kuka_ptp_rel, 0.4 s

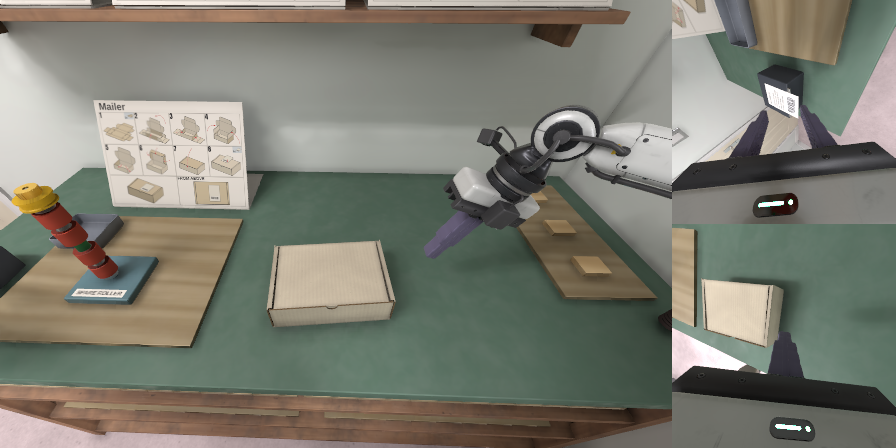R joints 91 58 -92 103 -77 71 42, 476 -197 150, 8 38 -92, 3 -93 -38, 0. L joints 119 107 -119 82 -106 41 -100, 424 769 152, 63 36 -68, -73 0 -68, 60. Torso joints 363. Base. Camera 152 -3 536, 72 -2 -69, -3 -100 0

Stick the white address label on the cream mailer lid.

R: PTP_REL {A1 -0.03, A2 0.05, A3 -0.02, A4 0.09, A5 -0.06, A6 -0.07, A7 0.03}
L: PTP_REL {A1 0.55, A2 -3.44, A3 -7.05, A4 -6.60, A5 6.58, A6 -7.68, A7 -5.54}
